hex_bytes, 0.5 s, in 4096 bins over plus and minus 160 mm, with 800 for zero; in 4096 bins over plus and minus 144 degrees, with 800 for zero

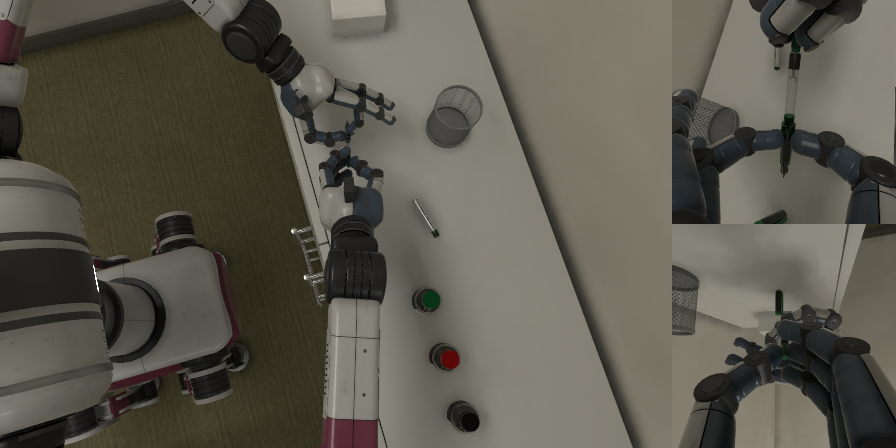R 23 781 246, -1 57 82, -100 7 -6, 1, tips 0 -10 145, 23 4 145, 0 9 148, -23 3 145. L 27 829 315, 64 60 -47, -76 54 -35, 4, tips 0 14 129, 23 -78 145, 0 -7 130, -23 -78 145. Camera 918, 0 98 19, 100 0 0

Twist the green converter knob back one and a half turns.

81980C8088027FFB6CFFF800800800800800800800800800800800800800800800800800800FFF800800800800800800800800800800800800
